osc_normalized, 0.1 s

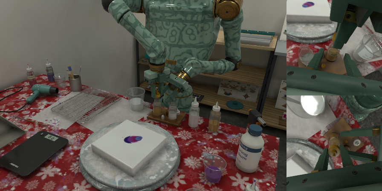R 386 28 132, 0 0 -100, -87 50 0, 29. L 355 48 101, 70 -42 -58, -51 -86 0, 54. Base. Camera 1235 415 623, -78 -42 -47, -47 88 -2

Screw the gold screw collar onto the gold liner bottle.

[-0.001, -0.001, -0.023, 0.000, 0.000, 0.000, 0.98, 0.050, -0.029, -0.065, 0.000, 0.000, 0.000, 0.02, 0.000, 0.000, 0.000]
